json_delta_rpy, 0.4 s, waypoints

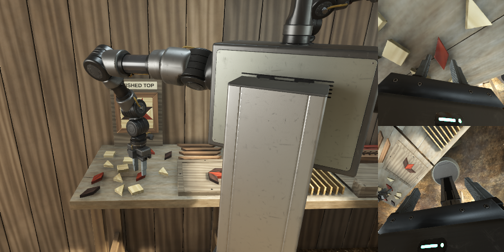R 316 12 453, 0 0 -100, 0 -100 0, 110. L 184 592 36, 0 0 -100, -27 -96 0, 47. Base. Camera -673 -91 654, 83 43 -35, 46 -89 2

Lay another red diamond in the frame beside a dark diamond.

{"right": {"position": {"x": 0.8, "y": -0.1, "z": 0.0}}, "left": {"position": {"x": 0.0, "y": 0.0, "z": -18.0}}}
